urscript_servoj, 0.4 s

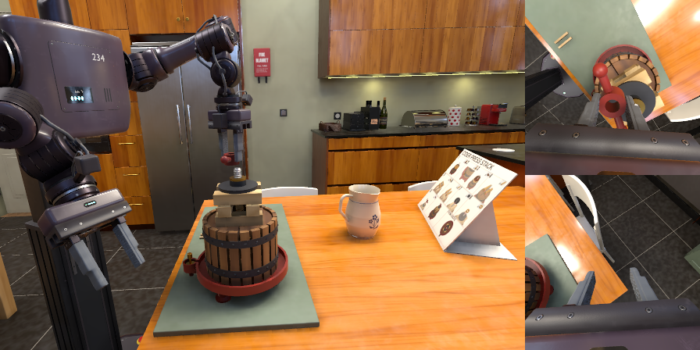R joints 70 71 -91 124 -48 -44 -50, 486 -255 1021, 59 -4 -81, -7 -100 0, 54. L joints 118 31 -117 106 -72 19 61, 468 128 1124, 0 0 -100, 98 -20 0, 37. Torso joints 866. Base. Camera 853 -511 1265, -41 88 -25, 91 41 -3
servoj([1.2146, 1.2373, -1.5948, 2.1678, -0.8406, -0.7761, -0.8656]) # right
rq_move(130) # right
servoj([2.0513, 0.5441, -2.0404, 1.8464, -1.2574, 0.3308, 1.0586]) # left
rq_move(170) # left
set_torso([0.866])
set_base([0.000, 0.000, 0.0000])

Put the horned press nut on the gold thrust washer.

servoj([1.2140, 1.2378, -1.5953, 2.1710, -0.8410, -0.7786, -0.8641]) # right
servoj([2.0391, 0.3691, -2.0336, 1.6337, -1.2600, 0.4104, 0.9222]) # left
rq_move(193) # left
set_base([0.000, 0.000, -0.0006])
